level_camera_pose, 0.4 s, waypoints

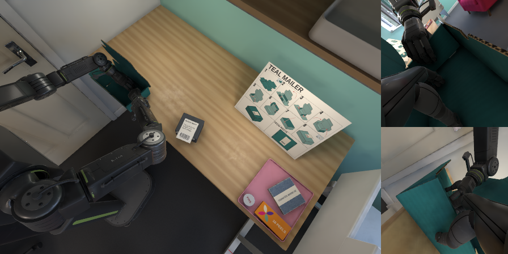R -287 900 500, 12 90 42, -75 -20 63, 22, tips 9 23 104, 19 58 105, 4 57 105, -10 56 102, -24 56 92. L -377 925 587, 11 99 6, -82 5 57, 81, tips 14 12 101, 17 -85 105, 4 -86 105, -11 -86 102, -24 -85 88. Base. Camera 1736, 1 94 34, 100 -1 0
R428725375512590542425480563022t500500500i500500500m500500500r500500500l500500500 L406731397511599506418505557081t500500500i500500500m500500500r500500500l500500500 B500500500

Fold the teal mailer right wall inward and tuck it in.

R429726375502595530426481564002t510543476i498479493m500489496r500493498l500499500 L405733397509599507418504557080t501499501i501501500m500501501l500499500
